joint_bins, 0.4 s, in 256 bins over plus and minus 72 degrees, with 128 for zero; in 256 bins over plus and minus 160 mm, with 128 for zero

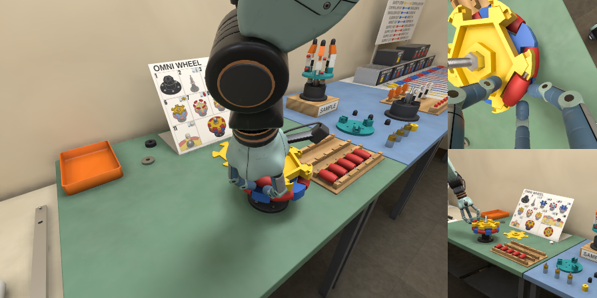R joints 0 8 125 -43 34 -75, 392 -99 114, 16 -39 -91, -31 86 -42, 32, tips 0 -39 147, 14 8 147, -15 8 147. Torso joints 211. Base. Camera 214 167 376, 62 -60 -51, -71 -71 -2

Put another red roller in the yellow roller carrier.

127 120 126 138 136 117 58 128 128 128 128 128 128 128 128 128 128 128 128 128
